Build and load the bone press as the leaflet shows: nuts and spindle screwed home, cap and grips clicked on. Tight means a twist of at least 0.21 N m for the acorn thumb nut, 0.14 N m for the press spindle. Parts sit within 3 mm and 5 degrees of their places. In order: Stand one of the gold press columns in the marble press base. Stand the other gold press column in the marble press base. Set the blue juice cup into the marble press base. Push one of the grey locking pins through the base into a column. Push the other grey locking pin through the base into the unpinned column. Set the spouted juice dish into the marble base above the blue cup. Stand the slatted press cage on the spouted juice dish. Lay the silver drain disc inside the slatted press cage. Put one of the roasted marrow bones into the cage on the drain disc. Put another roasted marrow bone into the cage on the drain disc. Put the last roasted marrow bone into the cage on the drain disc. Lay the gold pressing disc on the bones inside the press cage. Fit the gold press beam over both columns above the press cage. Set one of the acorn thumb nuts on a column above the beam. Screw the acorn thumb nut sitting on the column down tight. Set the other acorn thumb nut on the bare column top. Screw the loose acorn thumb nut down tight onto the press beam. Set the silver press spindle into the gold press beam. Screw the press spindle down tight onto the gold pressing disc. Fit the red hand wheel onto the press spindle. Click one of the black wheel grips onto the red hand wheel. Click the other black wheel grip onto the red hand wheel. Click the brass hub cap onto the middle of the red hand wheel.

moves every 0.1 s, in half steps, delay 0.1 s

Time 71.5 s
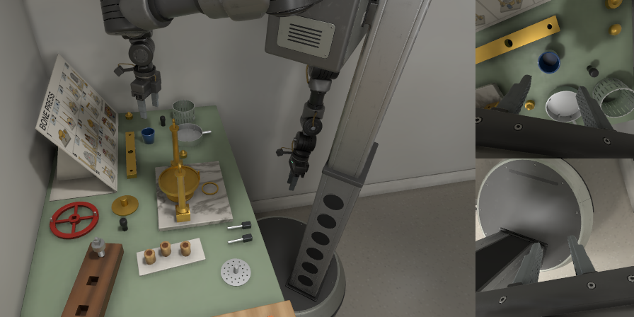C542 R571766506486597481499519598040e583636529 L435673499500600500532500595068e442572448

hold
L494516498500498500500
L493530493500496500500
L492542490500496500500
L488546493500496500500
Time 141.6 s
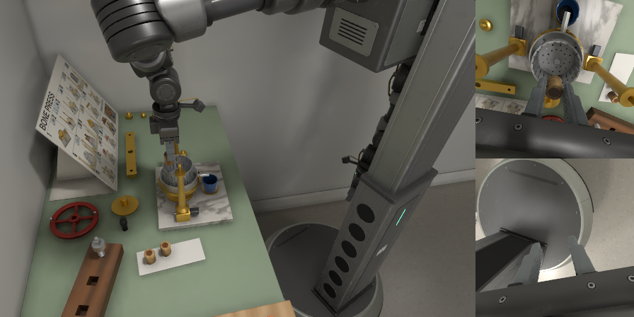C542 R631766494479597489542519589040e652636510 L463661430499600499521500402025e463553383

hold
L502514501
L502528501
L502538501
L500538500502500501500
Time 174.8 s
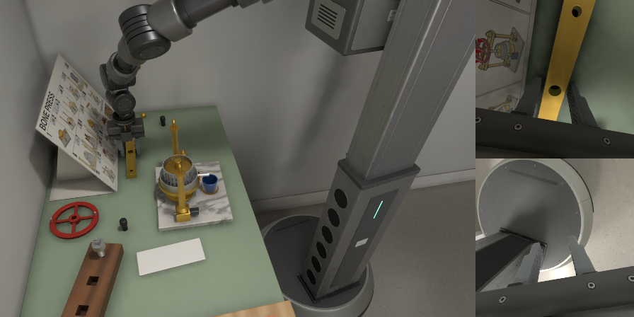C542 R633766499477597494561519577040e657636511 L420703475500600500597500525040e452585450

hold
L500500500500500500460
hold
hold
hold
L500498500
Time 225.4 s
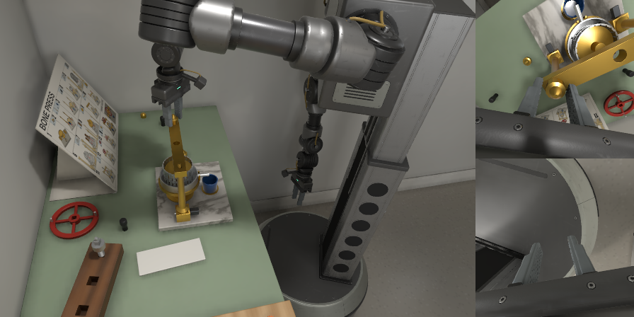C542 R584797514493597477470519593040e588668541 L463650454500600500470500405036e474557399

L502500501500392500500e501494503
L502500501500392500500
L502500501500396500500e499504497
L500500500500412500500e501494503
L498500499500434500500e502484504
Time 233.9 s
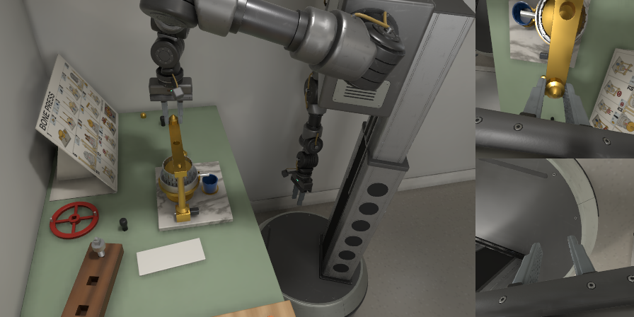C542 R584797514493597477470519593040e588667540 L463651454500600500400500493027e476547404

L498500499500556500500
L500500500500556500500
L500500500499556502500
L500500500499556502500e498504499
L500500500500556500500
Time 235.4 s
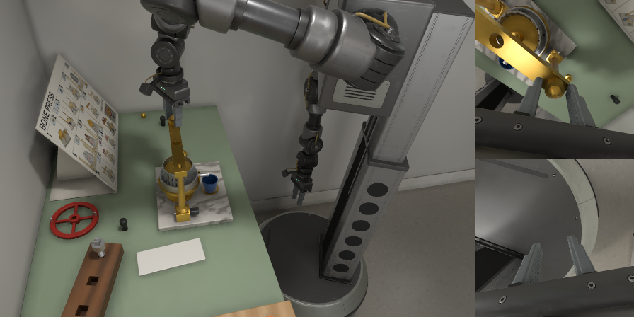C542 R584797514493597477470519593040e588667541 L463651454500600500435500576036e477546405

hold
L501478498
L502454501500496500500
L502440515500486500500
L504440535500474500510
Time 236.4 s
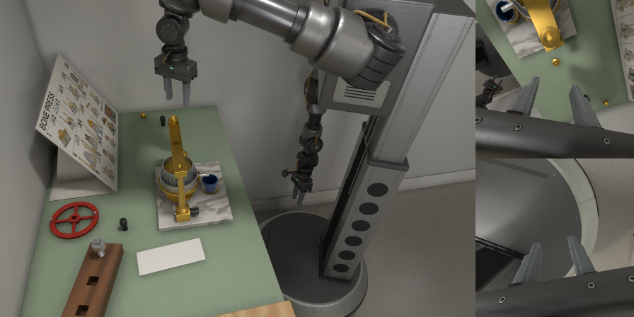C542 R584797514493597477470520593040e588667541 L464646472501600500406501535046e477545418

L502606523502430501500
L502608515502430501500
L501610510501432503500
L500606507499434502500
L501600503500438500500
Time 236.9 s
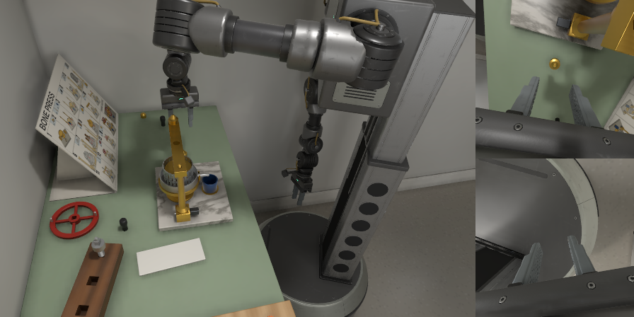C542 R584797514493597477470519593040e588667541 L465677478501600500406500465046e475575427

L500582500502454501500
L501558498501472503500
L501530498501488503500
hold
L500500500500500500500
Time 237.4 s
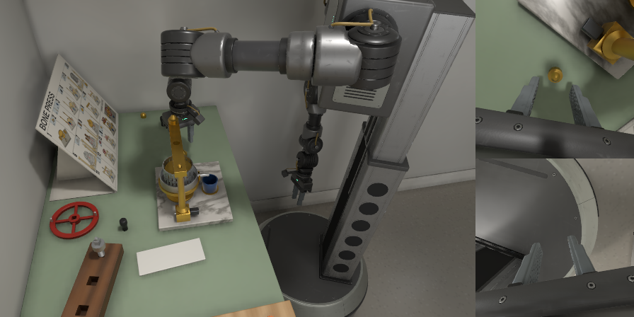C542 R584797514493597477470519593040e588667541 L465690478500600500417500444046e476587428

hold
hold
L498518499
L497536501
L500544500
L498544499
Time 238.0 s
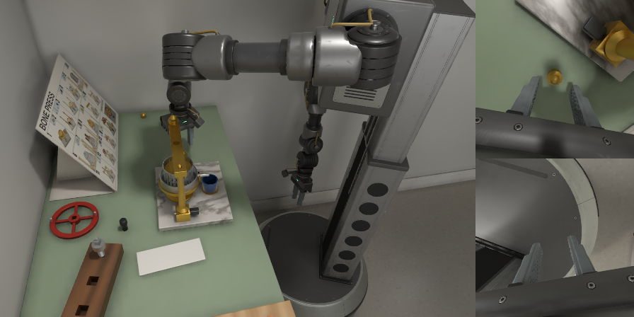C542 R584797514493597477470519593040e588667541 L465694478500600500417500444046e477589429

L498540499
L500534500
L500518500
L500506500
L500500500
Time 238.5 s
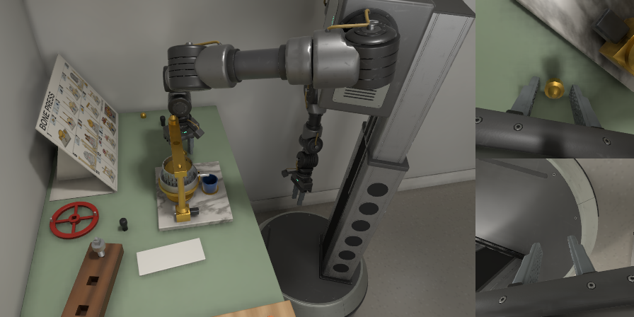C542 R584797514493597477470519593040e588667541 L464703478500600500417500444046e479596431

L500500500500500500460
L500500500500500500460
L500500500500500500460
L500500500500500500460
hold
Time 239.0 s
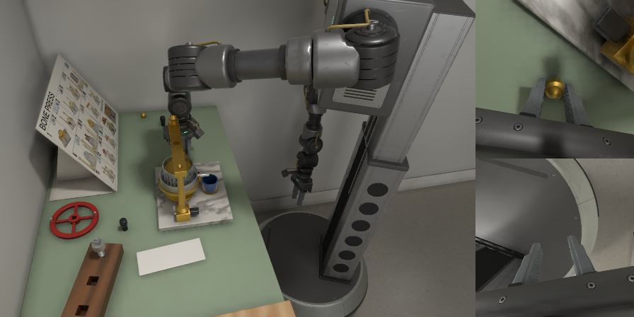C542 R584797514493597477470519593040e588667541 L464703478500600500417500444027e479596431

hold
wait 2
L501474498
L501448498
L501420498
L502402497500500500500
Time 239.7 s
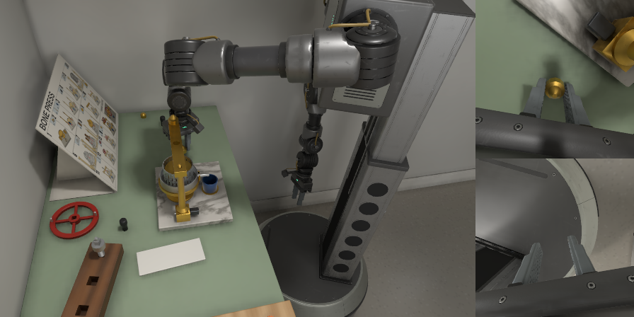C542 R584797514493597477470519593040e588667541 L464696477500600500417500444027e477592429

L502390494e483418478
L501388491498496499500e491414477
L503392488498480499500e493424474
L502396485500460500500e495434466
L501402479501442498500e498434466
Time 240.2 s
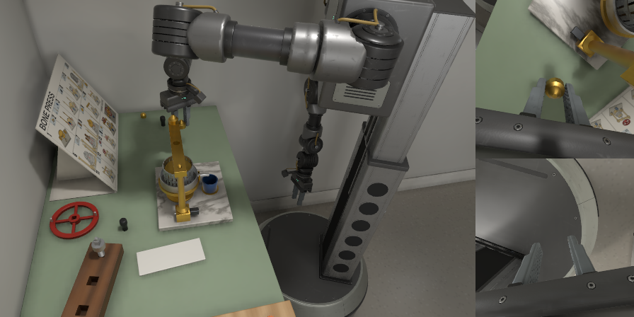C542 R584797514493597477470519593040e588667541 L465665475499600500426499432027e474569420

Re499500502 L503410476499430497500e503430469
L504416472499424497500e508422469
L504420467500424500500e509430463
L504424460500424500500e510438454
L506430449501424498500e514438447
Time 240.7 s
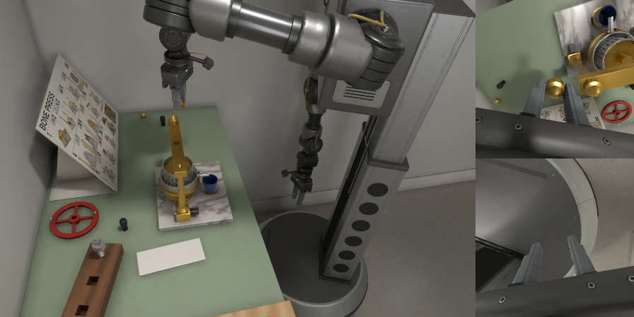C542 R584797514493597477469519593040e588667540 L466642467499600500486500401027e475550410

L508440439501424498500e515450439
L509450430499426497500e519452436
L509466425499426497500e519464429
L511478419498424499500e517484421
L510494414500424500500e516502415
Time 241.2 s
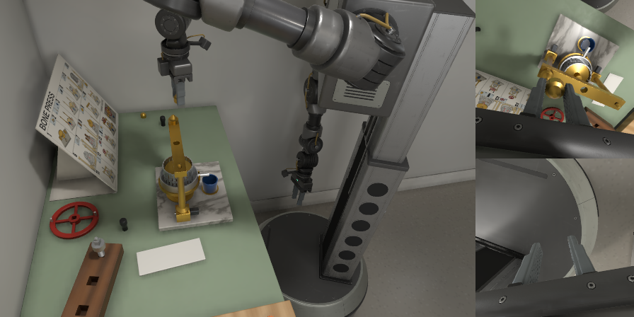C542 R584797514493597477470519593040e588667541 L468631450500600501547501412027e479540396

L510504414500424500500
L510516414501424498500
L510524417500426500500e523512427
L511528419498426499500e526504433
L510530424498426499500e523514437
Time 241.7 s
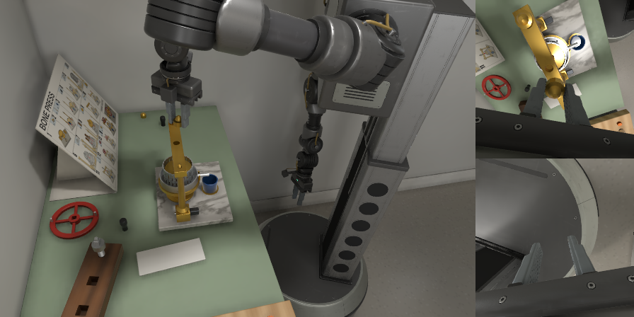C542 R584797514493597478470519593040e588668542 L471635425499600500596501471027e486543370

L509536425501426498500e525526431
L508538427500434500500
L508536439500454500500
L506530457500476500500
L503516481
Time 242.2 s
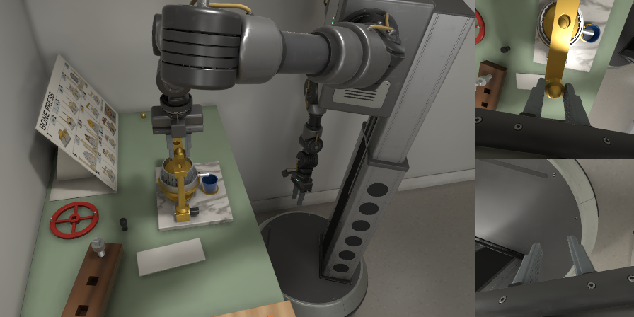C542 R584797514493597477470519593040e588667540 L473645408500600501598500520027e492551355

hold
hold
hold
L500500500500498500500
L500504500
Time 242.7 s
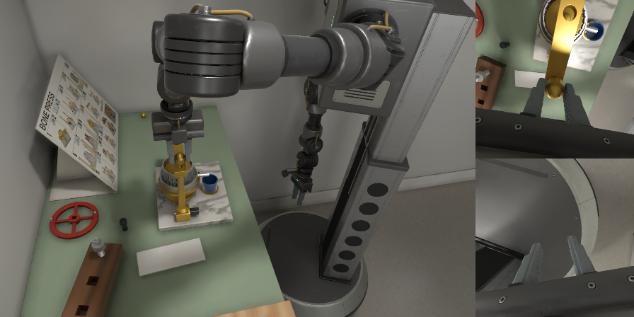C542 R584797514493597477470519593040e588667540 L473645407499600501598500521027e492551355

L499508502
L498510503
L496510502498500499500
L497510501
L500512500
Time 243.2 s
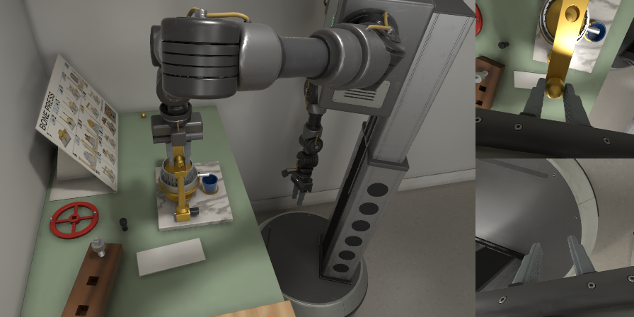C542 R584797514493597477470519593040e588667540 L473648408500600500598500521027e490553356

L502512501
L502508501
L501504503
hold
hold
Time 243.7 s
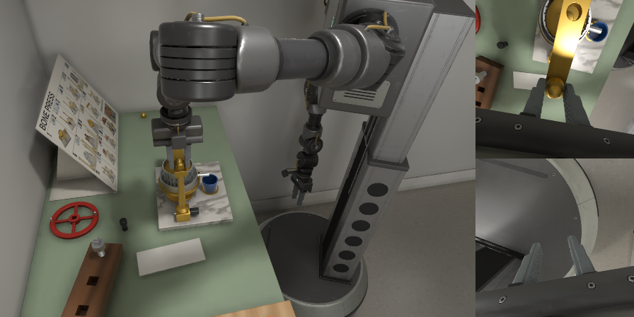C542 R584797514493597477469519593040e588667540 L473650408500600500598500521027e490554356

L499502502500524500500
L499502502500552500500
L499502502500576500500e500492504
L501502503500594500500
L501502503500604500500
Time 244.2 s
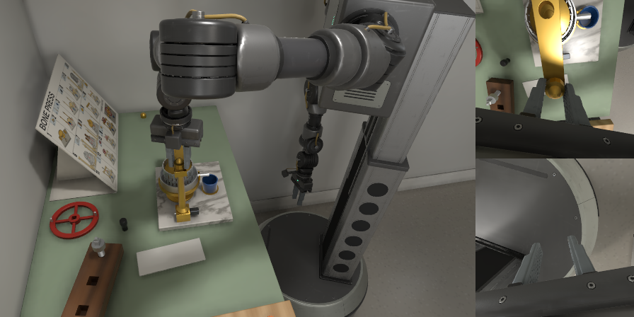C542 R584797514493597477469519593040e588667541 L473650408500600500595500470027e490553357

L500502500500606500500
L500502500500604500500e501492503
L500502500500604500500
L500502500500604500500
L500502500500606500500
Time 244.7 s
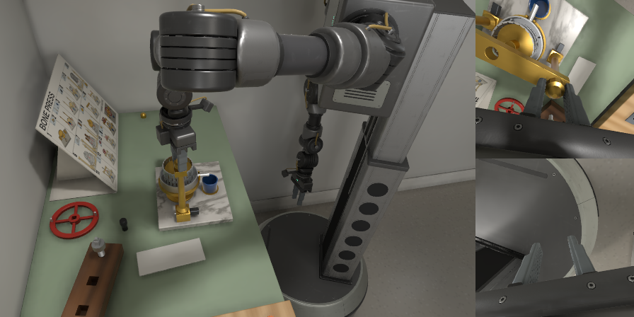C542 R584797514493597477470519593040e588667541 L473650408500600500530500405027e490552357

L500502500500604500500
L500502500500604500500e499512497
L500502500500606500500
L500502500500604500500
L500502500500604500500
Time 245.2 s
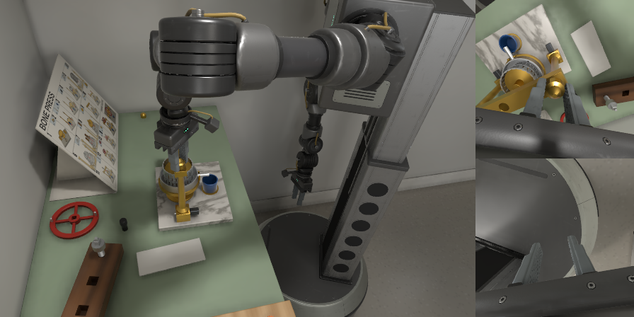C542 R584797514493597477470519593040e588667541 L473650408500600500446500416027e490553357

L500502500500604500500e500492504
L500502500502604501500
L500502500502604501500
L500502500500602500500
L500502500499602502500e499510497
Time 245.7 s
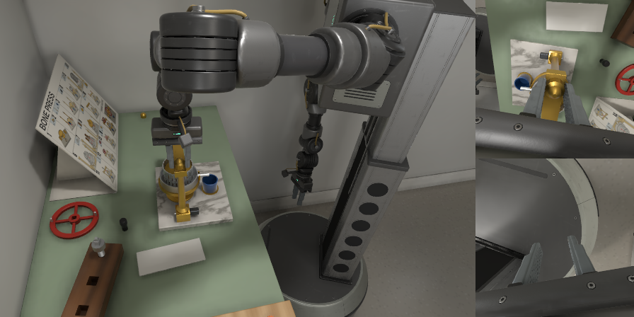C542 R584797514493597477470519593040e588667541 L473650408500600500400500506027e490552357

L500502500499604502500
L500502500500600500500
L500502500500584500500
L500502500500564500500
L500502500500536500500
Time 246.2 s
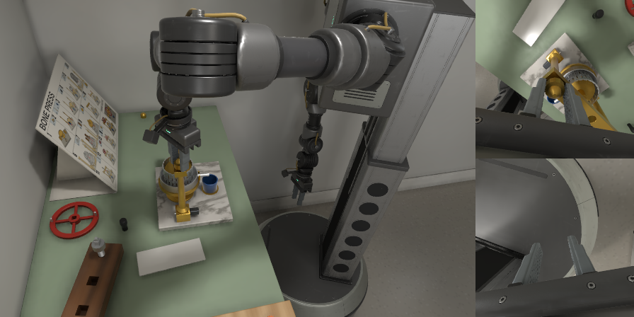C542 R584797514493597477469519593040e588667541 L473650408500600500433500574027e490553357

hold
hold
L499502502500500500510
L499502502500500500509
hold
hold
